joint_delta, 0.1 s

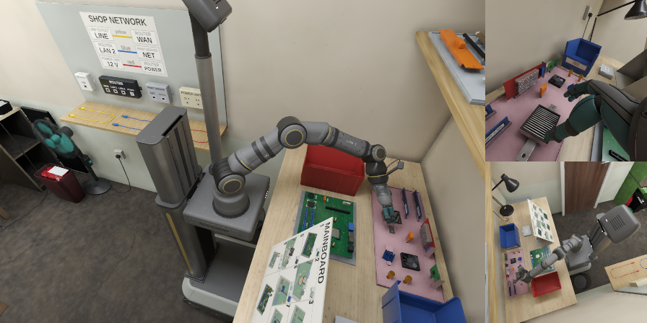R joints -35 49 -19 68 -34 60 136, 629 106 79, 45 3 -89, 5 -100 -1, 69, tips 13 -1 105, 20 80 105, 5 81 105. Torso joints 533. Base. Camera 313 -545 839, -25 68 -69, 95 32 -3

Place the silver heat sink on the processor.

R517576511389511527477501t500499500i500500500m500500500
